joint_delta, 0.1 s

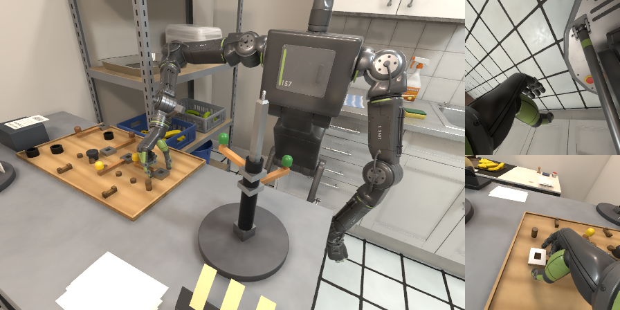R joints 37 81 -67 113 38 -26 80, 445 -322 876, 12 41 -90, 97 -22 3, 35, tips 14 12 124, 15 81 126, 6 43 74, -10 40 66, -21 39 60. L joints 21 21 -118 42 68 -42 67, 43 282 462, -87 5 -49, -47 -40 79, 50, tips 15 -14 125, 21 -79 126, 4 -80 125, -12 -80 122, -28 -82 109. Torso joints 459. Base. Camera 909 158 1327, -78 -37 -51, -47 88 7

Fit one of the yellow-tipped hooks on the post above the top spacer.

R497495501497491499505492t500506500i500495500m500500500r500500499l500500500 L500500500500500500500499t500501500i500500500m500501500r500500500l500500500 B500500500
